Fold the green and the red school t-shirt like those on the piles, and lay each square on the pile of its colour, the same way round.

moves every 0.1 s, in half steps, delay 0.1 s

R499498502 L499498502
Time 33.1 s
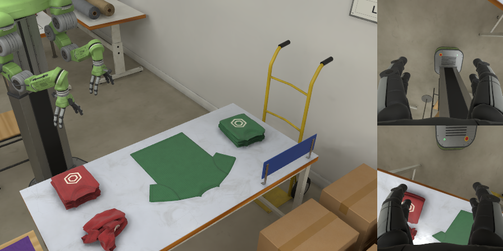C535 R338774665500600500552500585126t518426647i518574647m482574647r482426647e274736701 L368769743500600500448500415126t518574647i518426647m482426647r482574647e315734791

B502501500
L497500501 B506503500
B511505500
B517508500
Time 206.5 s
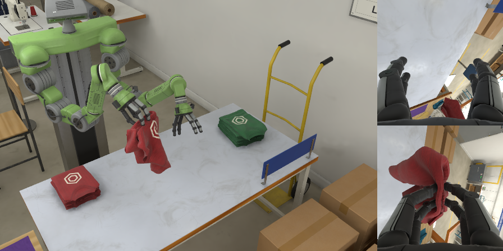C535 R451712564565567464554426460004t519492646i518513648m482512647r482491645e378736608 L495777636518585450573455449126t519574647i518426646m482426646r482574647e422763693

hold
hold
hold
hold
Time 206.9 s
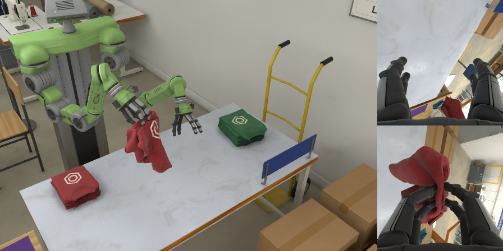C535 R451712564565567464554426460004t519492646i518513648m482512647r482491645e378736608 L495777635518585450573455449126t519574647i518426646m482426646r482574647e422763693

hold
hold
hold
hold
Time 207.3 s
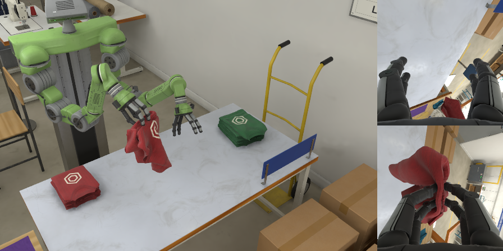C535 R451712564565567464554426460004t519492646i518513648m482512647r482491645e378736608 L495777635518585450573455449126t519574647i518426646m482426646r482574647e422763693

hold
hold
hold
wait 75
R502518501502500501500
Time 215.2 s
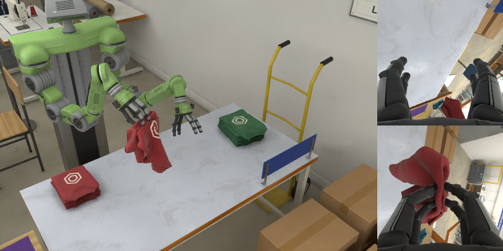C535 R451712564565567464554426460004t519492646i518513648m482512647r482491645e378736608 L495777635518585450573455449126t519574647i518426646m482426646r482574647e422763693

R508540503502500504500
R514566504502500504500
R521582504503500507500
R523590505505500508500
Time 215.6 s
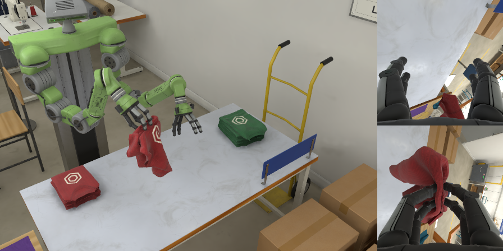C535 R453722565563570465556428458004t519492646i518513648m482512647r482491645e377743610 L495777635518585450573455449126t519574647i518426646m482426646r482574647e422763693

R523590505505500508500
R523592505503500507500
R521588504503498507500
R515572502504498505500
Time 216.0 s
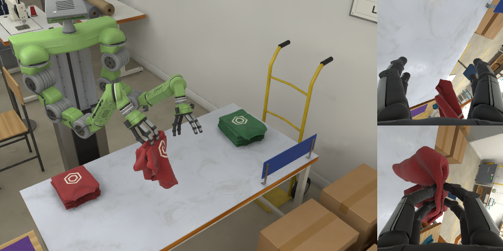C535 R459742565558574467560433456004t519492646i518513648m482512647r482491645e376752613 L495777635518585450573455449126t519574647i518426646m482426646r482574647e422763693

R510550504502500504500
R505526503
hold
hold
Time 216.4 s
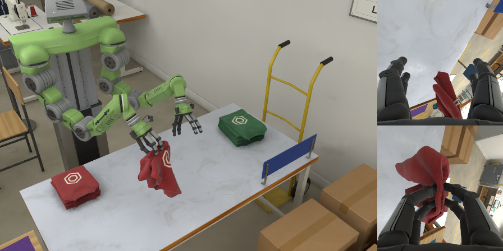C535 R462752566556576468562436455004t519492646i518513647m482512647r482491645e375755614 L495777635518585450573455449126t519574647i518426646m482426646r482574647e422763693

hold
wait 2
R496496500
R494496499
hold
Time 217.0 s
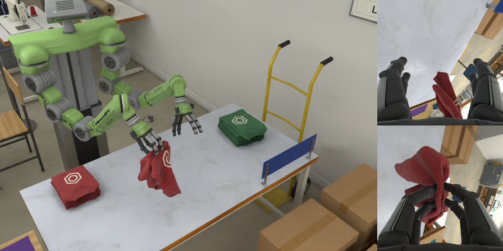C535 R462752566556576468562436455004t519492646i518513647m482512647r482491645e375754614 L495777635518585450573455449126t519574647i518426646m482426646r482574647e422763693

hold
hold
hold
hold
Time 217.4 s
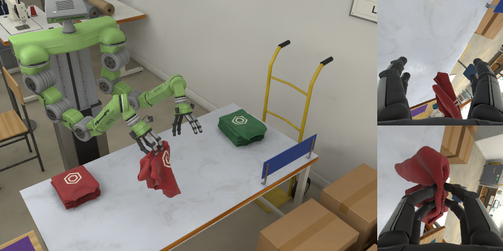C535 R461752565556576468562436455004t519492646i518513647m482512647r482491645e375754614 L495777635518585450573455449126t519574647i518426646m482426646r482574647e422763693

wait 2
R496514507502500504500
R493534512505500508500
R489556521505500510500
R485570528507500511500
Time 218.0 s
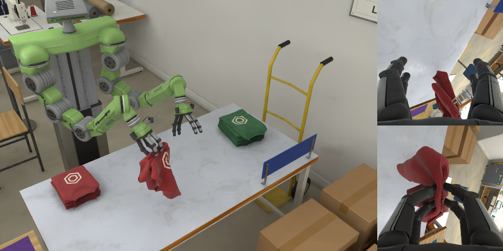C535 R461756567554579470564439454004t519492646i518512647m482511647r482490645e374757615 L495777635518585450573455449126t519574647i518426646m482426646r482574647e422763693

R480574535509500513500
R477572540508500514500
R476566546508500514500
R471562550507500511500
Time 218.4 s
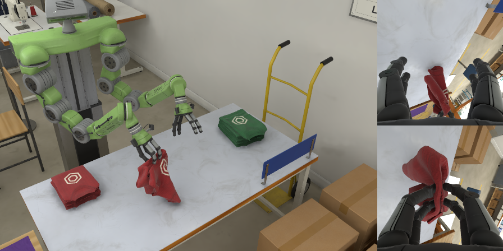C535 R457773575546585474569448451005t519492646i518512647m482511647r482490646e370763620 L495777635518585450573455449126t519574647i518426646m482426646r482574647e422763693

R468556555507498511500
R467554557507500511500
R466550559509500513500
R465550560508500514500t500531480
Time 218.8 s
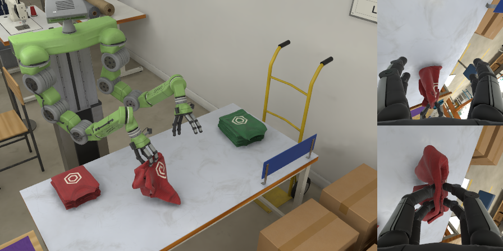C535 R451785587539590478573456448005t519492646i518512647m482511647r482490646e364769626 L495777635518585450573455449126t519574647i518426646m482426646r482574647e422763693

R466548561506500513500
R464548562507500511500
R462546564509500513500
R462542564508498514500
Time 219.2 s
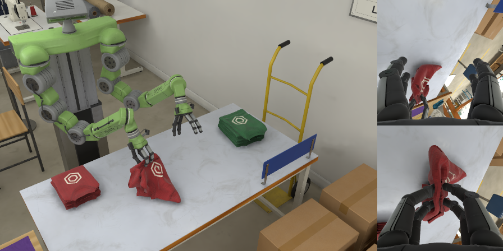C535 R443796600530594483577465446004t519491646i518512647m482511647r482490646e358773632 L495777635518585450573455449126t519574647i518426646m482426646r482574647e422763693

R462540564508500514500
R461540565509500513500
R460538567509500513500
R462534564507500511500
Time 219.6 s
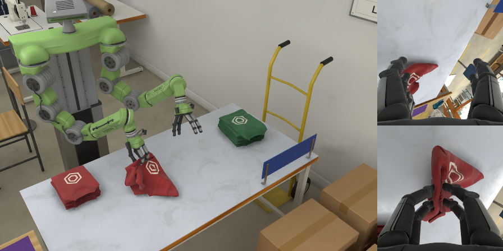C535 R435804614522597488580475445004t519491646i518512647m482511646r482490646e352777637 L495777635518585450573455449126t519574647i518426646m482426646r482574647e422763693

R469528554505500510500i500456468
R476520539505500508500
R485508521504498505500
Rm500457469
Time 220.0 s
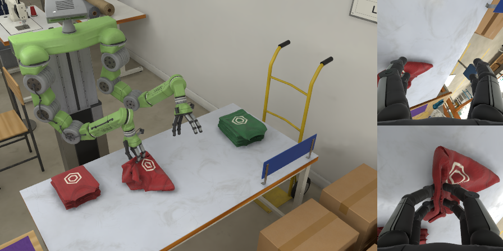C535 R429810624515598491581482444004t519491646i518512647m482510646r482489646e349778640 L495777635518585450573455449126t519574647i518426646m482426646r482574647e422763693

R497498501502500501500
hold
hold
hold
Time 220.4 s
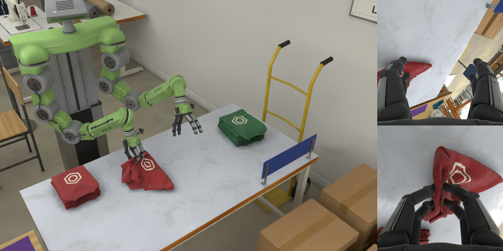C535 R429810624515599492581483444004t519491646i518512647m482510646r482489646e349778640 L495777635518585450573455449126t519574647i518426646m482426646r482574647e422763693

hold
hold
R497510508
R497520520
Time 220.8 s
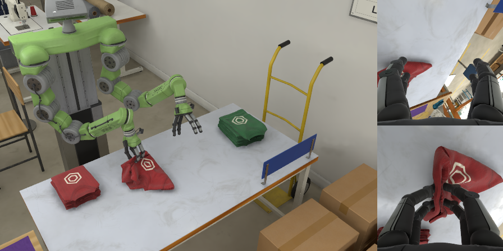C535 R429811625515599492581483444004t519491646i518512647m482510646r482489646e349778640 L495777635518585450573455449126t519574647i518426646m482426646r482574647e422763693

R495530535
R493534545
R490536553497502501500
R489534552
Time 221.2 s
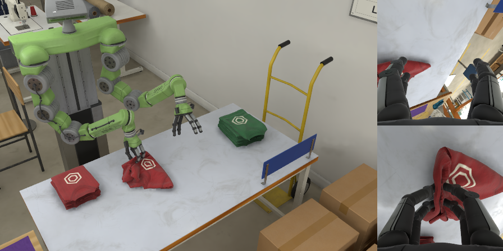C535 R428818634514599491581483444004t519491646i518512647m482510646r482489646e346781643 L495777635518585450573455449126t519574647i518426646m482426646r482574647e422763693

R490526543499500502500
R493516531499500502500
R497508517499500502500
hold
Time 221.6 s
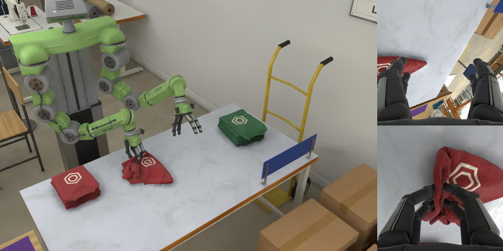C535 R427822640513599489581483444004t519491646i518512647m482510646r482489646e344782645 L495777635518585450573455449126t519574647i518426646m482426646r482574647e422763693

hold
R497498501
hold
Rt500524486i500464477m500466478r500534478
Rt500503495i500489492m500490493r500510493
Rt500484500i500513499m500514500r500487500
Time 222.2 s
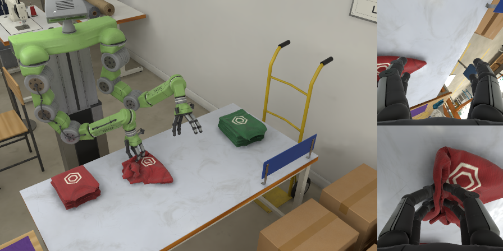C535 R427822641513599489581483444006t519489646i518511646m482511646r482488646e345782645 L495777635518585450573455449126t519574647i518426646m482426646r482574647e422763693

Rt500481500i500519500m500519500r500482500
Rt500481501i500521502m500521501r500480501
Rt500491501i500512501m500512501r500488501
Rt500498500i500503500m500504500r500496500
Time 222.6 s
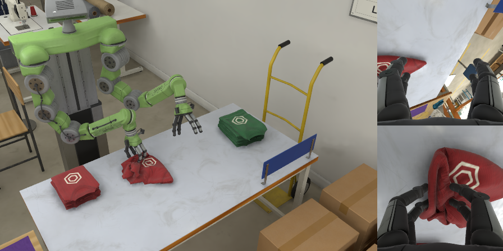C535 R427822641513599489581483444045t519469647i518530647m482530646r482470647e345782645 L495777635518585450573455449126t519574647i518426646m482426646r482574647e422763693

hold
Rt500506498i500490498m500491498r500510498
R497498501t500512497i500483496m500483496r500518496
R497496501t500514497i500480495m500480495r500520495
R497494501t500508498i500489497m500488497r500512497
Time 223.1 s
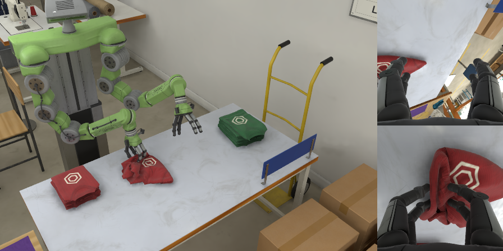C535 R427822641513599489581483444020t519480644i518516643m482517643r482484643e345782645 L495777635518585450573455449126t519574647i518426646m482426646r482574647e422763693

R497492501t500503500i500497500m500497500r500503500
R497492501t500500501i500502502m500502502r500499502
R497490501t500499502i500503503m500503503r500497502
R497486501i500503502m500503502
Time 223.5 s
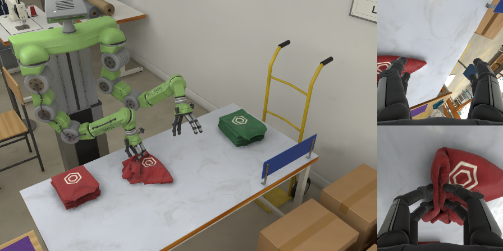C535 R427820641513599489581483444016t519482645i518514644m482515644r482485644e345781645 L495777635518585450573455449126t519574647i518426646m482426646r482574647e422763693

R497480501r500498501
R497474501i500501501m500501501
R498466499t500499501i500501501m500501501
R498462499i500501501m500501501r500499501
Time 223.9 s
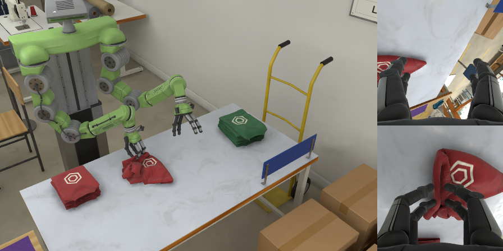C535 R427815641513599489581483444019t519481646i518516646m482517646r482484645e346780645 L495777635518585450573455449126t519574647i518426646m482426646r482574647e422763693

R497472501t500495501i500508501m500507501r500492501
Rt500490500i500512500m500512500r500488501
Rt500491500i500511500
hold
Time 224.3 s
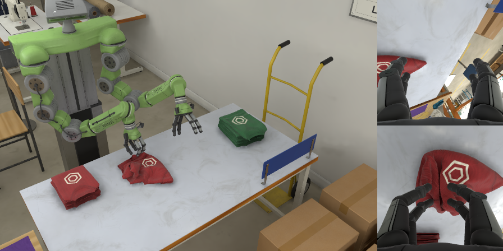C535 R427812641513599489581483444037t519473646i518526646m482527646r482474647e347779645 L495777635518585450573455449126t519574647i518426646m482426646r482574647e422763693

Rm500502500r500497500
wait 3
R498500499
hold
hold
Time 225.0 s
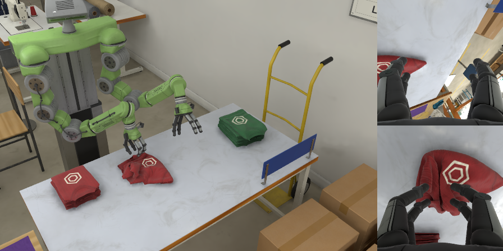C535 R427812640513599489581483444042t519471646i518529646m482529646r482471647e347779645 L495777635518585450573455449126t519574647i518426646m482426646r482574647e422763693

hold
R489486495497492501500t500504500i500496500m500496500r500504500 L496502495503504499500t500495500i500505500m500505500r500495500
R480474487496484502500r500505500 L492508490504510500500t500489500i500511500m500511500r500490500
R469460478496474502500t500501500i500499500m500499500r500501500 L489514484507516500500t500489500i500512500m500512500r500488500
